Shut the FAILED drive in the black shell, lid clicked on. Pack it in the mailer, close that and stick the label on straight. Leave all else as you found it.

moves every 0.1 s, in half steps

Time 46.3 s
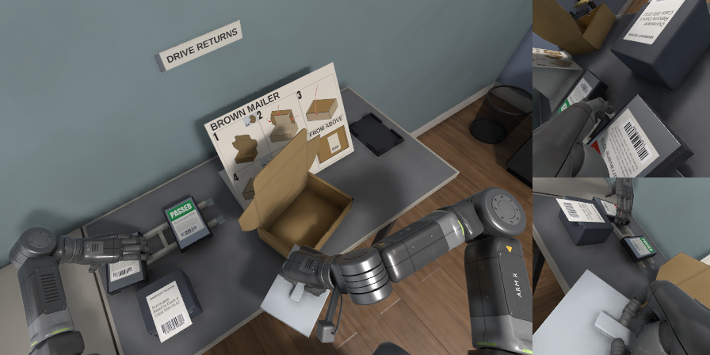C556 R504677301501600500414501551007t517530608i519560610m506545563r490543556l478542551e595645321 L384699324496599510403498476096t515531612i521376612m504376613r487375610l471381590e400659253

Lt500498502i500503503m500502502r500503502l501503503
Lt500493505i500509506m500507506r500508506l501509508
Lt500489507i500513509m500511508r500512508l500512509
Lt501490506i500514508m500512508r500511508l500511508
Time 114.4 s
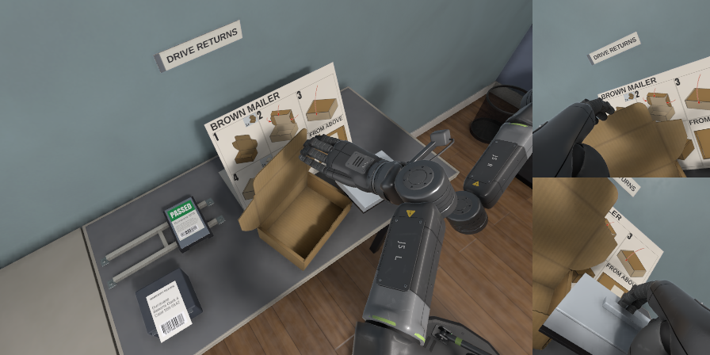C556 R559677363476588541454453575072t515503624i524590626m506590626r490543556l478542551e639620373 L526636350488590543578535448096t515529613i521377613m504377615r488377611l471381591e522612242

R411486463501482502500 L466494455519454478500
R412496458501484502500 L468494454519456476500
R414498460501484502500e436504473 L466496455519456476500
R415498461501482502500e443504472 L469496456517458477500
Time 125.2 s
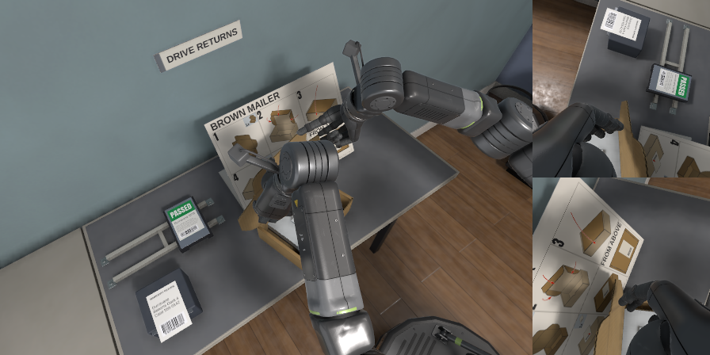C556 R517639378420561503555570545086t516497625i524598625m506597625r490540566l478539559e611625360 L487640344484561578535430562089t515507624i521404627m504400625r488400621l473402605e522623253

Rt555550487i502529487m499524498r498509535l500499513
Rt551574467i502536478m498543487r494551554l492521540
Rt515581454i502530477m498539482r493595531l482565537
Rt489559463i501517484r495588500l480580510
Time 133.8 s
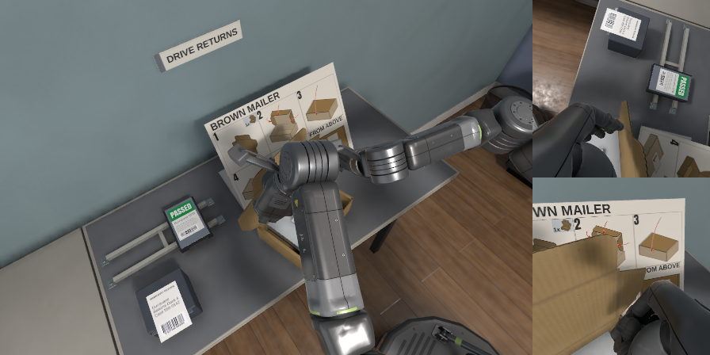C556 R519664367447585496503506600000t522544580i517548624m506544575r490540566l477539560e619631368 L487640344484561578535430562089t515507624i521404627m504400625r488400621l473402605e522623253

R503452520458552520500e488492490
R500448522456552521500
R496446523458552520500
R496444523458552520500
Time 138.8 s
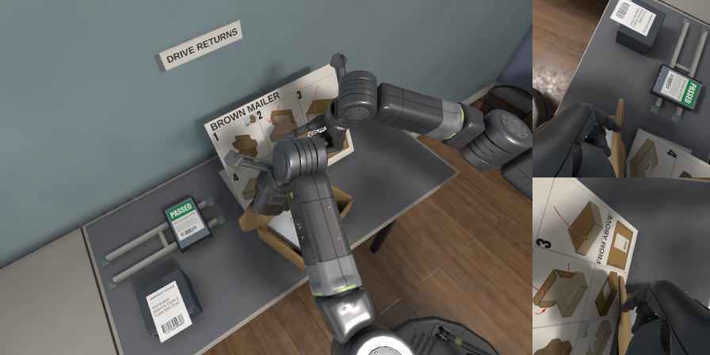C556 R511647381421561511560572534051t516500626i515589627m506543573r490541565l479539558e605627356 L483647348477561576524428565060t516504625i515403626m506457574r490460566l479461560e524626259

R514510492502462512500t500514502i501487501m500500497l501501497 L511506489510538505500t499503499e461516442
R513514495504460509500t498502500i500501500m500500497r500500497l501501498 L511508489510538505500t500499500i500501500e465520447
R510514492505460509500t497494498i500505499m500500497r500500497l500500498 L509510490507538508500t500497500e470524456
R505516492507460508500t497497499i501503499m501500497l500500498 L507512491505540509500i500501501e475524462
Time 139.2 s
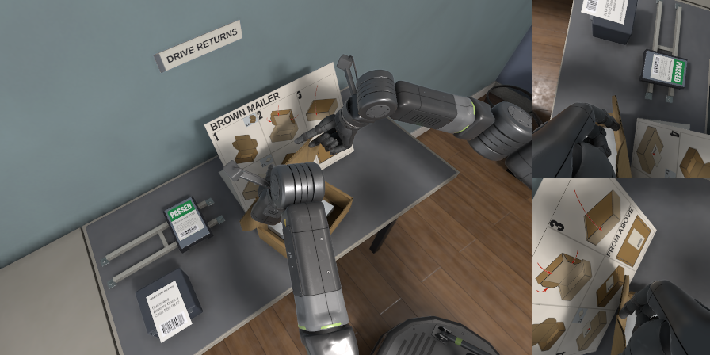C556 R514648379417556492545574549041t518506627i514582627m506544569r490541561l479540555e614632365 L486649346495555583542425552061t515505624i515402625m506457574r490460566l478461560e517630248

R505518492511460507500t496498499i501503499m501500497r500500497l500500498 L507512491502538512500
R507520491518464504500t496498500i501505500m500500497l500501498 L507516491500534517500t499498501
R508526488525470503500t498497500i501506500r500501498 L509524490500528523500
R505538492524476502500t498499499i500508500r499501500 L505536492498522522500
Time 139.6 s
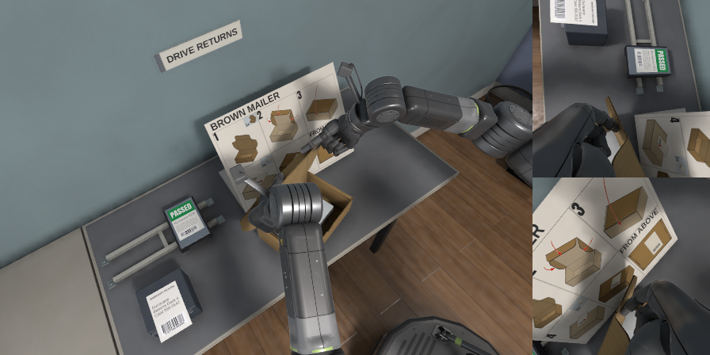C556 R516652377419555478530569566049t517501626i515586627m506544565r490541558l479541552e620637370 L488652344509555583561431539060t516505624i514404626m506457574r490460566l478461560e513634241

R506546498520482497500t498500499i500507500m500500501l500500501 L500546494492518518500t498499501i502497500
R507544508519492489500t497500499i501507499m500500503r500500502 L495544491483506517500
R512534515523504483500t496500500i500507499m500500506r500500504l501499504e496492495 L489534487480496520500t496496501i502496500
R518512514529512481500t497500500i500506499m500500506r500499503l501497504 L491512482478488526500t497496501i501499500
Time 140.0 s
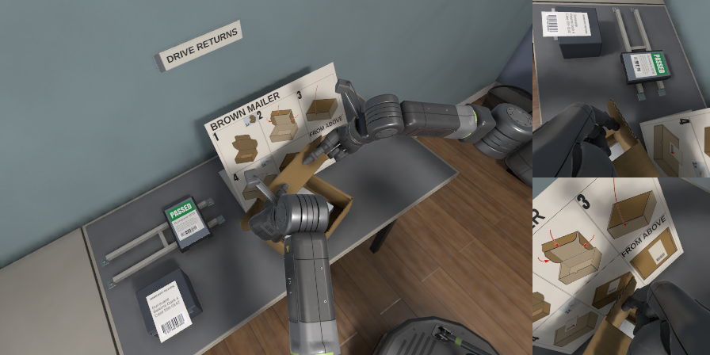C556 R517660378424563481529558576061t517492624i515594626m506543568r490541560l479540554e621639371 L487660342507563577571443540067t516510624i515401626m506456574r490460566l478461560e512636240

R522492513532516484500i500506500m500500506r500500502 L491492476479484529500t499490502i500507501m500500499r500500499l501500499
R521484509535516485500t498504501r500500502l500499503 L493482477478482532500m500500498r500499498l501500498
R519482510535514485500r500500502 L492482478480484531500m500500497
R513484512533506490500t498505501i500499500r500500502 L487486483483492530500t499492502i500500499r500499498l500500498
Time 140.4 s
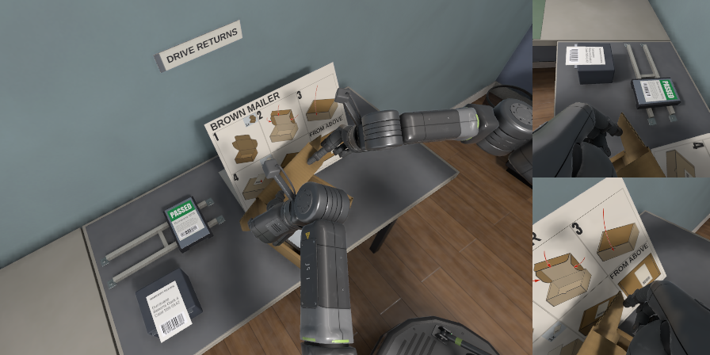C556 R522659381431572504542535583065t516492624i515600625m506543574r490541564l479538558e619633369 L485658338486572568576464554058t516507625i515411628m506456572r490459564l479461558e514631243

R509486518530496495500t498505501r500500502l500501501 L482488487490504530500t499492502i500499500m500500498r500500498e502484495
R505488519527482498500 L479490491493516528500t499490502i500499500m500500498r500500498l500499498
R501488521524474502500t498505501 L478490493497524525500t499490502i500500499m500500498r500500498
R498494518517468506500e538506522 L478496498503530518500t499490502i500503500m500500498
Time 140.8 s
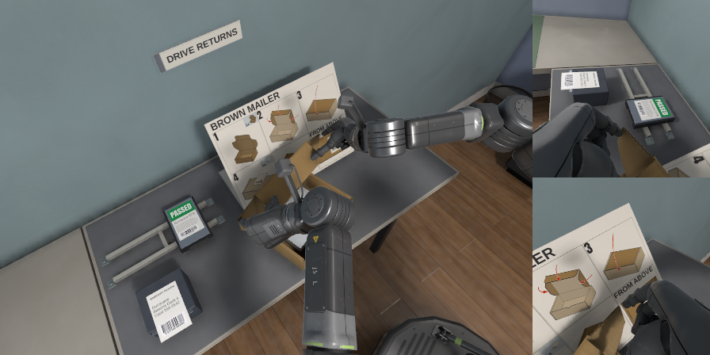C556 R523656385432572511534518592061t515495624i515599625m506543574r490541565l478539559e622632370 L481656336479572566586482548053t517503626i515412628m506456570r490459562l479460556e513629239

R492498514507466508500t499503501r500499501e538512522 L482500503506532511500t498490501i500504500r500499499l500500499
R490504512496466508500e533516520 L484506508509534501500t498490501i500504500m500500498r500499498l500500499
R486506509490466508500t500502500i500498500 L487508511508534493500t498490501i501504500l500500499
R489506504488476509500i500495500 L491508510509524490500t497491501i500505500
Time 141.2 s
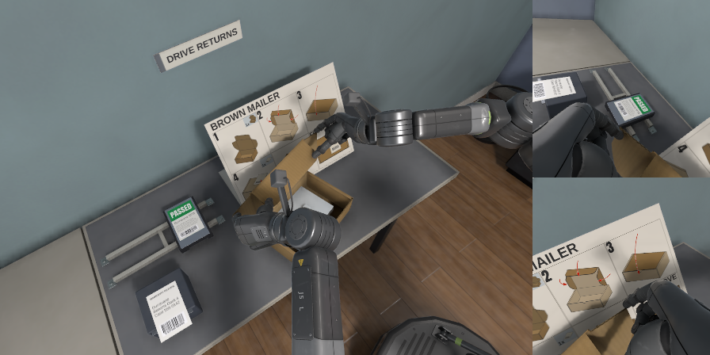C556 R520657387427568495511519598058t514498625i515599625m506543574r490540566l479539559e629635374 L479656338494568573595481526044t519495627i515417628m506456567r490458560l478460555e511632232

R493506498489486506500i500499500 L496508508507514491500t497490500i501505500
R496504491491498504500t500502499i500501500 L504510505504502492500t497491500i501505500m500500501
R502504489491506499500t500502499 L509508501501494491500t497491499i501505499
R503506486491512499500t501499500i500498501 L513510500501488491500t497483496i501510497
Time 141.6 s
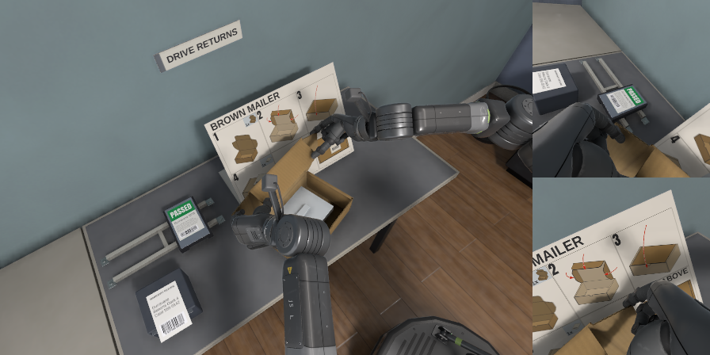C556 R519658386426566487506526596056t515500624i516600625m506543574r490540566l479539559e630637375 L479658339501566575594474521033t519489627i516424628m506456568r490458560l478460554e510634231

R503506484490514497500t501511501i500483502m500500498r500501498l500500499 L513508500499486492500i501509497m500500499
R502506482492518496500t501526500i501468501m500500497r500500497l501500497 L513508500497480493500t497491497i500502498m500500501r500500501l501500501
R501502480493522494500t502542495i502454496m500500497r500500497 L512504498495476493500t498503499i499490500m500500504r500502503l500500502
R502500478495524493500t502538493i503460492m500500497r500500497l501501497 L514502497493474494500t499512500i499484501m500500506r500501505e512484532
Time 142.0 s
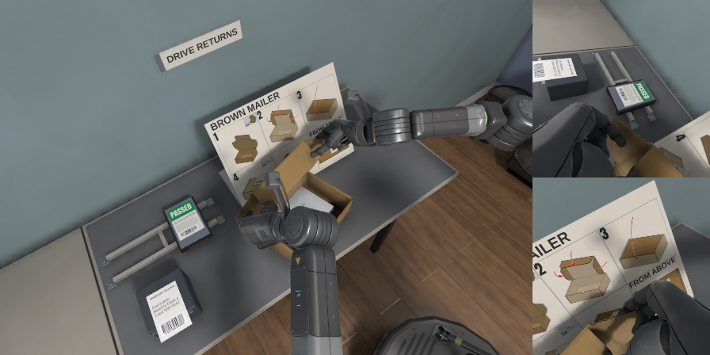C556 R520659385426566492517530594029t516517625i516579627m506544572r490540564l479539557e627636373 L482659339497566575590470530021t516479624i516431625m506456568r490459560l479460555e511634234

R503498480495526493500t501519496i501481496l500500498 L516498498493474494500t499503500i499495500m500500505r500501505l500500502e514482537
R502498478495524493500t500494501i500501500m500500501r500500501l500500501 L517496500493474494500t499501500i499500500r500500502l500500502e515484535
R502496482493524494500t499480503i499517502m500500502 L515498499495476493500r500500502e515486533
R500498483493522492500t499479503i499516502 L515498501495478493500l500500501e515490533
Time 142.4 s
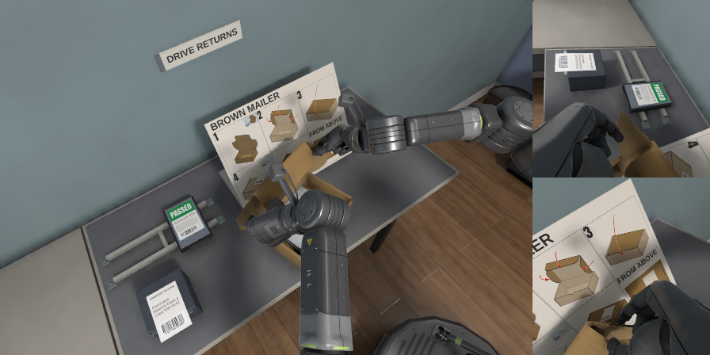C556 R521659381428570502535533588011t516530624i517569626m506543571r490540563l479539557e622634370 L484660339486570570581467549031t515485624i515422625m506457574r490460565l478460558e514630240

R498498484493520492500t500486502i500510501 L513494501495480491500
R498498484493518492500t500493501i500504500 L513496501495482491500l500501501
R499498485491516493500t499506499i498494498m500500503r500500502l500500502 L513496501495484491500t500498500i500503500l501501501
R497496486489512493500t500516497i499485497m500500502 L511496502495488487500t500495500i500505500l501501501
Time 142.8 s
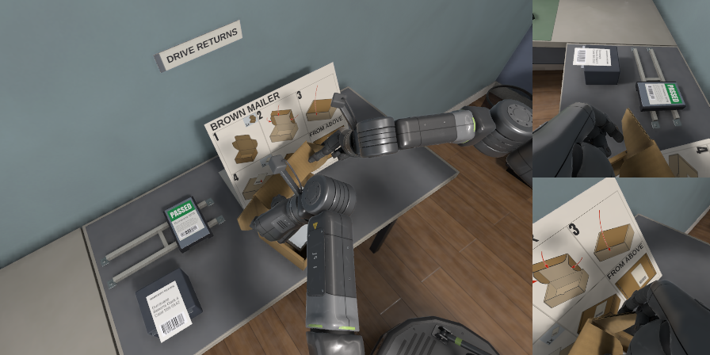C556 R520659379433574507548536580029t515517625i517579626m506543573r490540564l479539558e616632366 L487659339482574565572465560030t515485624i515423625m506457574r490460566l478461559e516629246

R497496486486508492500t502530493i501471493m500500499r500501499l500500499 L512496504496492484500i500505500
R498494488484506491500t504542484i505460485m500500497r500500497 L512496504496496482500t500496500i500505500
R497496486482502492500t505538483i506463483m500500497r500500497l501500497 L512496504495498481500t500496500i500505500
R497496486482502492500t502517492i503482492m500500497r500500497l501501498 L510494505495498481500
